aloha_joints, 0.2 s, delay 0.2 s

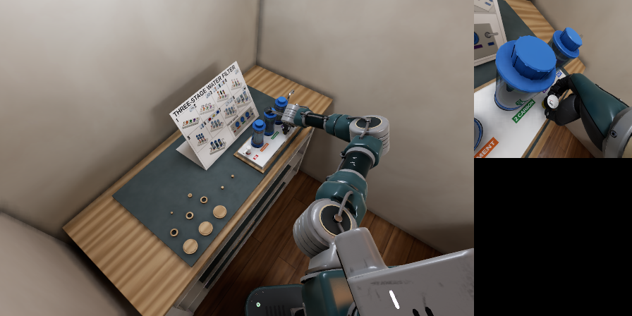R joints 98 132 -125 75 49 -48 84, -43 -776 70, 2 1 -100, -42 -91 -1, 25, tips 14 27 124, 24 68 125, 6 66 124, -10 40 62, -21 40 56. Torso joints 767. Base. Camera 240 -22 954, -4 -56 -82, -100 7 0
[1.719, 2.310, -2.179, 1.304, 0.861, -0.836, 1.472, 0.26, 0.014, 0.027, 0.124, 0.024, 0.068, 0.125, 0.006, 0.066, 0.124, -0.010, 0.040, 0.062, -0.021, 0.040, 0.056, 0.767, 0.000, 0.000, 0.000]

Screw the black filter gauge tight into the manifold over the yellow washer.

[1.973, 2.127, -2.250, 1.034, 0.914, -1.376, 1.977, 0.12, 0.014, 0.027, 0.124, 0.024, 0.068, 0.125, 0.006, 0.066, 0.125, -0.009, 0.040, 0.062, -0.021, 0.040, 0.055, 0.768, 0.000, 0.000, 0.000]
